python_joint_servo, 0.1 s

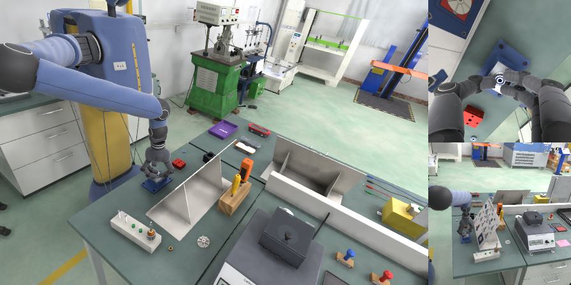R joints 106 43 -122 120 -66 0 -48, 638 -232 47, -1 0 -100, -85 -53 0, 9, tips 0 -18 159, 15 15 160, -15 12 161. Torso joints 701. Base. Camera 1223 -786 826, -40 72 -57, 81 57 15
arm.servo_j([1.842, 0.743, -2.134, 2.093, -1.148, -0.007, -0.835])
arm.gripper.move(0.009)
arm.move_thumb(0.000, -0.018, 0.159)
arm.move_index(0.015, 0.015, 0.160)
arm.move_middle(-0.015, 0.012, 0.161)
torso.move(0.701)
base.move(0.000, 0.000, 0.000)

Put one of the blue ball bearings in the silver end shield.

arm.servo_j([1.841, 0.744, -2.135, 2.092, -1.147, -0.008, -0.837])
arm.gripper.move(0.000)
arm.move_thumb(0.000, -0.015, 0.157)
arm.move_index(0.015, 0.011, 0.159)
arm.move_middle(-0.015, 0.011, 0.160)
